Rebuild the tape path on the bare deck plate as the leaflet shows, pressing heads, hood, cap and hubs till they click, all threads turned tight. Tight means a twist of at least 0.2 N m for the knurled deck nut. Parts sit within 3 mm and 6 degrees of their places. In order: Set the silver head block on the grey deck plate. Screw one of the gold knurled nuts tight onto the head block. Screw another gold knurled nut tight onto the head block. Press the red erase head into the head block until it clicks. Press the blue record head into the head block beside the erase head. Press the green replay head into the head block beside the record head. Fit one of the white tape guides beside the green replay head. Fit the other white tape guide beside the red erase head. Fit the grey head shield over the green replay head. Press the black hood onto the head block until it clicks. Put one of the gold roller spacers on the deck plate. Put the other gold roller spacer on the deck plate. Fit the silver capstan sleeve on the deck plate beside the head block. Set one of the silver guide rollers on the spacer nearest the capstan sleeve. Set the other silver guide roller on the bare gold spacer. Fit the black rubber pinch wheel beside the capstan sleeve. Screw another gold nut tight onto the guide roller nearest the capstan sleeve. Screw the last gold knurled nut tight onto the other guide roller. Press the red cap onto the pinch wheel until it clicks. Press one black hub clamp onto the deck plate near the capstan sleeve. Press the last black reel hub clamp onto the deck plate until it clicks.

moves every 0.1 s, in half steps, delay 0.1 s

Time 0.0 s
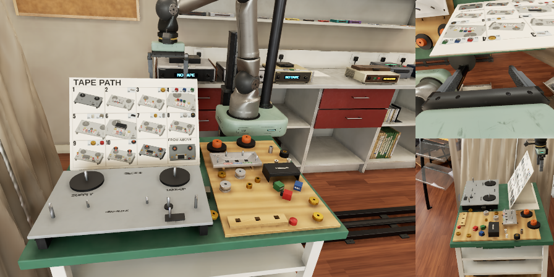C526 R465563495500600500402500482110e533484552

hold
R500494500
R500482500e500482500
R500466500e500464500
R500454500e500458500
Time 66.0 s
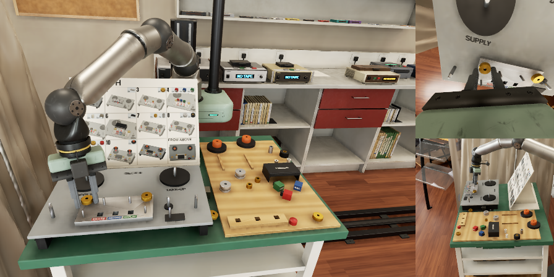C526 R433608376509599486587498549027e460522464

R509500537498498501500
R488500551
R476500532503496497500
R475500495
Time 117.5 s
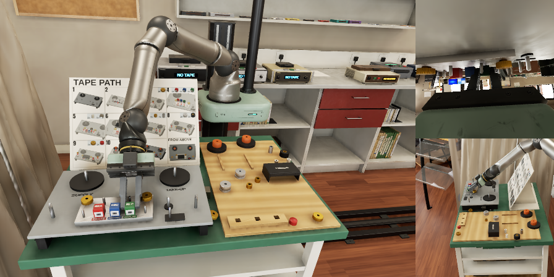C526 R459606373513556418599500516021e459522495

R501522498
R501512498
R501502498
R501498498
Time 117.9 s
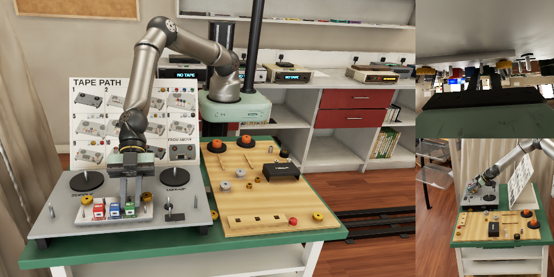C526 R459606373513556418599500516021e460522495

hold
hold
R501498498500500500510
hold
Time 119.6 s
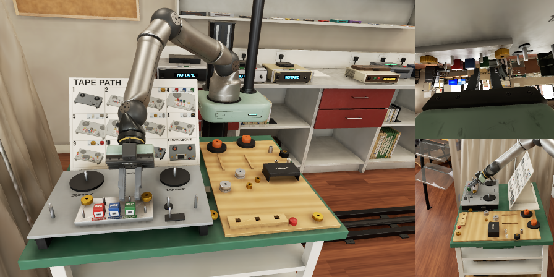C526 R458599375513557419599500516023e463516495

R498470509
R499486504
hold
hold
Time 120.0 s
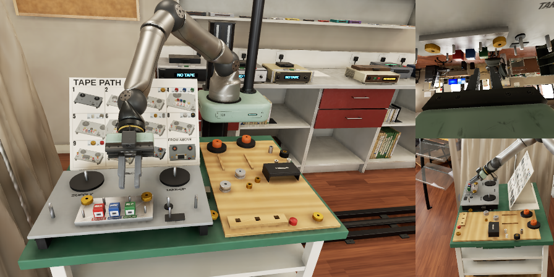C526 R458594377513557419599500516023e466509497

hold
B500496500
B500486500
B500472500
B500458500
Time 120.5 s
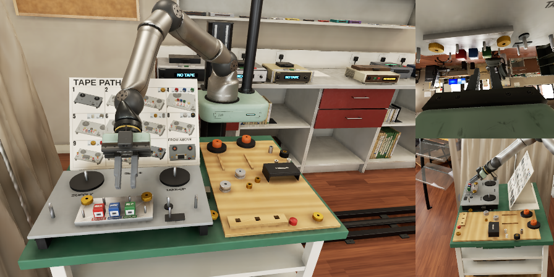C526 R455594376513557419599500516023e463509497

B500449500
B500444500
B500444500
B500448500
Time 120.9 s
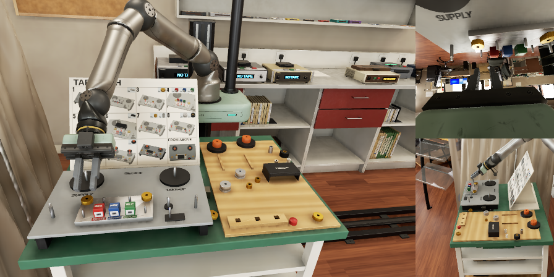C526 R428594372513557419599500516023e436509492

B500456499
B500467499
B500481500
hold
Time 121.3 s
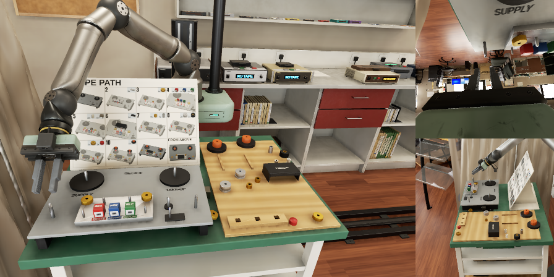C526 R413594369513557419599500516023e422509490

hold
hold
hold
hold
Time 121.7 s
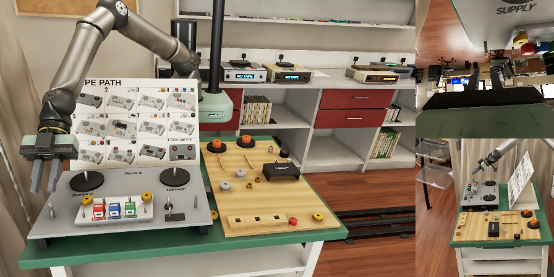C526 R413594369513557419599500516023e421509490

hold
R517500509503498503504
R537502520506494507500
R562502532508490512500
R578504544511488516500
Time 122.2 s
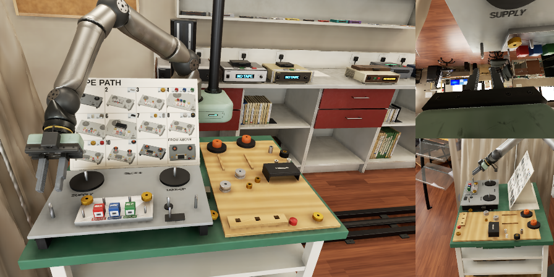C526 R417594371514559421598502518027e422507491

R588502551513484517500
R593502552513482517500
R593504554513484517500
R593504554515484514500
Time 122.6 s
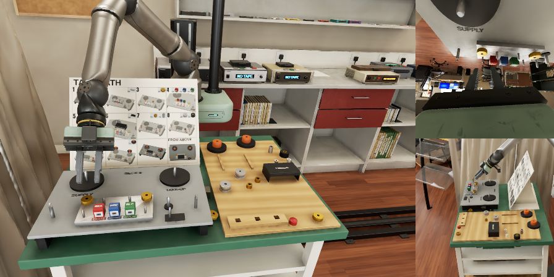C526 R436594382514568428595512530027e429497494

R595504553515482514500
R597504552515480514500
R591504554515480514500
R593504554514480512500
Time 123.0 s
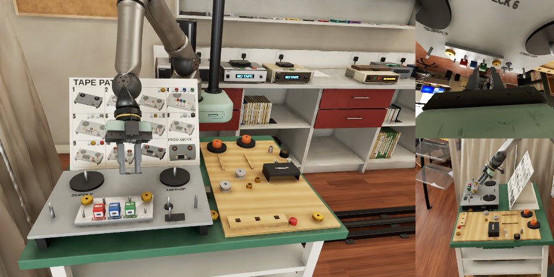C526 R457595394515577438588519544027e446486495

R593504554514482512500
R593504552512480513500
R595504553514478512500
R593504554514480511500
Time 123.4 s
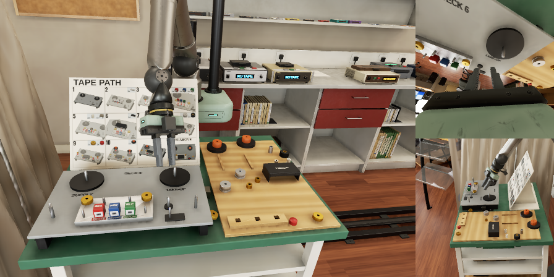C526 R478596406516584448578522559027e468479497

R595502553514480511500
R593504554514478511500
R595504553513478509500
R593506554513478509500
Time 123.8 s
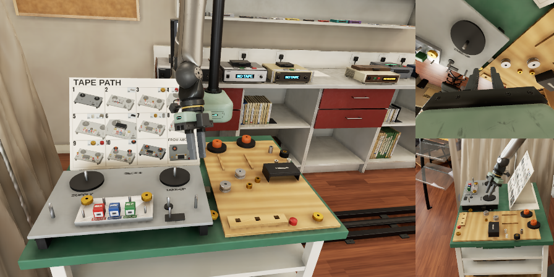C526 R502597419516591461563521575027e492476504

R593508554515478508500
R593510552514478506500
R593512552512476507500
R593514552512476507500
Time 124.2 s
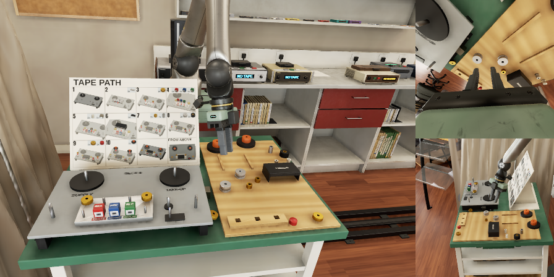C526 R520598430517594472550517585027e501476508

R593516554514478504500
R591518554513478502500
R593520552513476502500
R593522552513476502500
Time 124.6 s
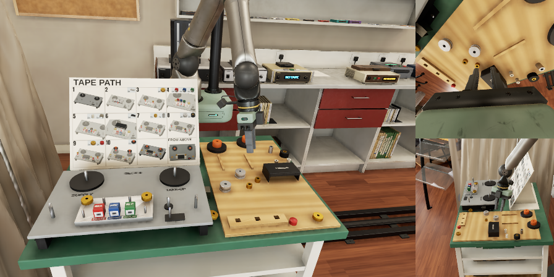C526 R540602442517597484533510594027e512479510

R585526548511478501500
R575532542510482499500
R552536526506488500500
R526536511
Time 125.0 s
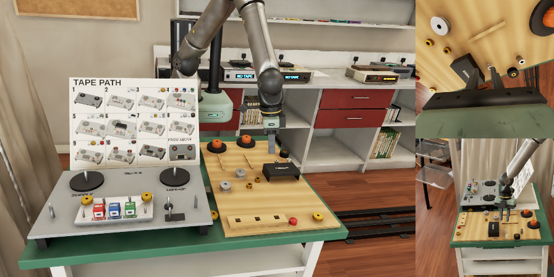C526 R559608452517598496517501598027e521484510

R509522503502498499500
hold
hold
hold
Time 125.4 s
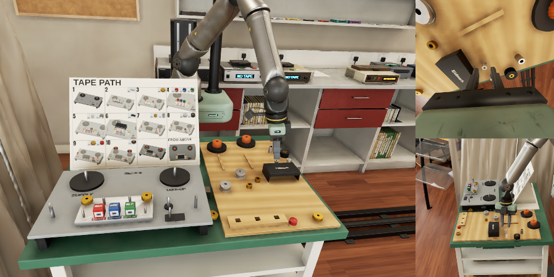C526 R563613454517599498515500599027e524487508

R502516499
R506532498
R508538498498500499500
R506532498
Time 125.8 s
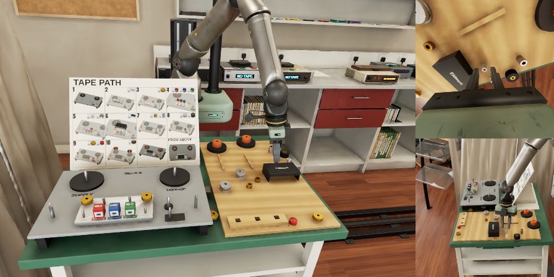C526 R564616454517599498515500599027e525489506

R502518501500500500500
hold
hold
R500500500
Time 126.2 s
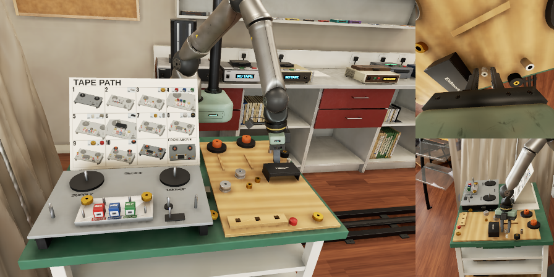C526 R564621454517598497515500599027e527492504

R500500500500500500473
hold
hold
hold
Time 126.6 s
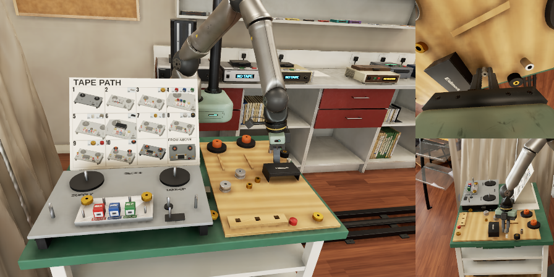C526 R564620454517598497515500599013e527491504

hold
hold
R500484500
R499466498
R498452499
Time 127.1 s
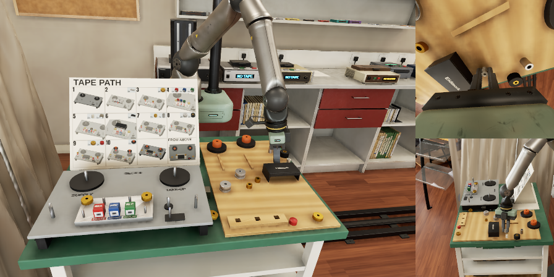C526 R564618454517598497515500599012e526490506

R492448494
R473450479500502500500
R453452460
R435458444500502500500
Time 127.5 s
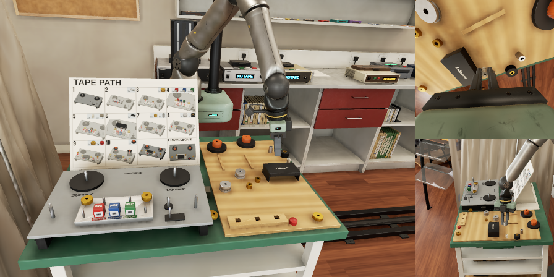C526 R562608452517598497515501599012e522485509

R425468439
R423474437502502499500
R422476435502504499500
R422482435
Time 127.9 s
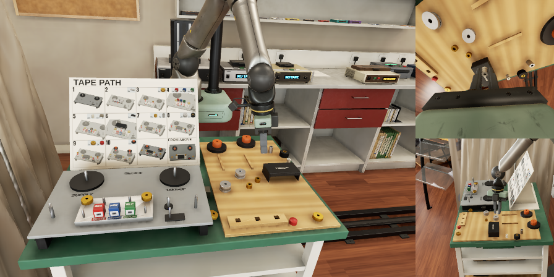C526 R544600437518598497517500599012e512483503

R420486436499502502500
R420490434498502501500
R420492434500504500500
R420496434
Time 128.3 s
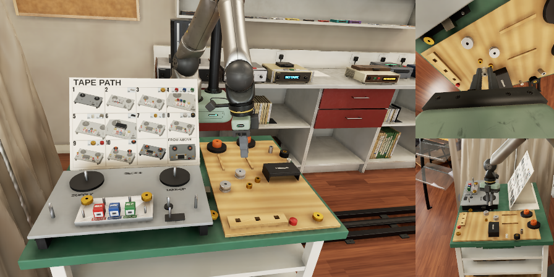C526 R528597424517598496519500598012e507485497

R420500434500502500500
R420500434
R420500434498502501500
R420500434498504501500
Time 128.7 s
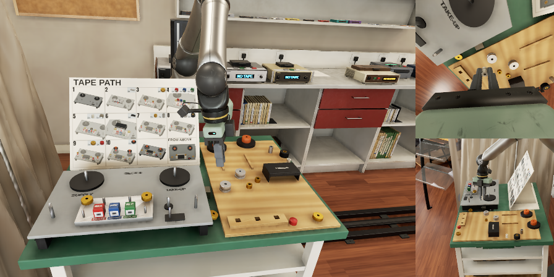C526 R510596409517598497520500598012e500490487

R420500434
R420502434500502500500
R420502434500504500500
R420500434
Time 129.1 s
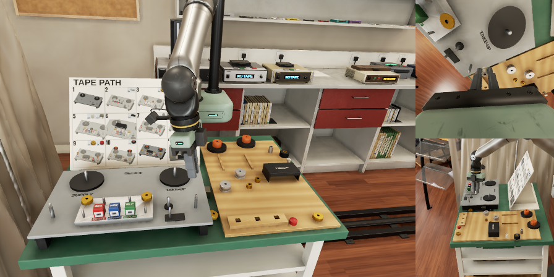C526 R490596392517598496523500597012e489502475

R420500434
R425504437500502500500
R431510443500504500500
R453522462
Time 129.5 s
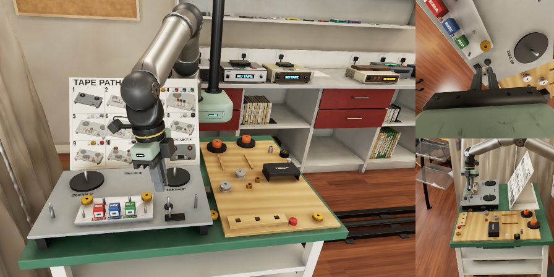C526 R474596379517599496524499597012e481513467

R477530480
R493520492
hold
hold
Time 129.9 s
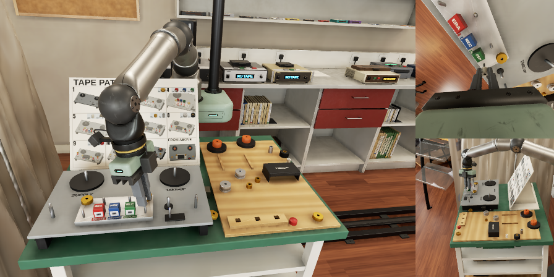C526 R467601374517598496525499597012e475523462

hold
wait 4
R502502499
R504504499
R504508499498500499500
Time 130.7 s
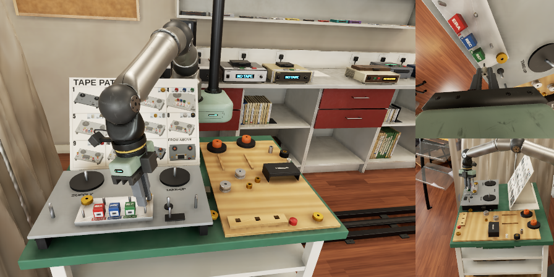C526 R467601374517598496525500597012e476523462

R502510499
R500510500
R500512500
R502512499
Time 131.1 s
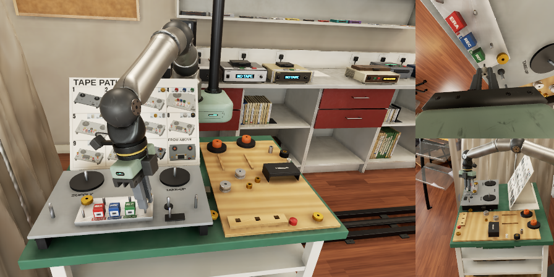C526 R468603374517598495526501597012e476523462

R502510499
R502512499
R502512499
R502512499
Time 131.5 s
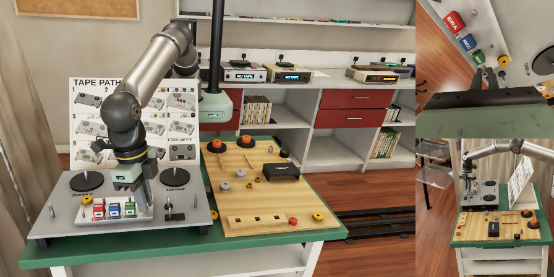C526 R468606374517598495525501597012e476524462

R502512499
R502510499
hold
hold
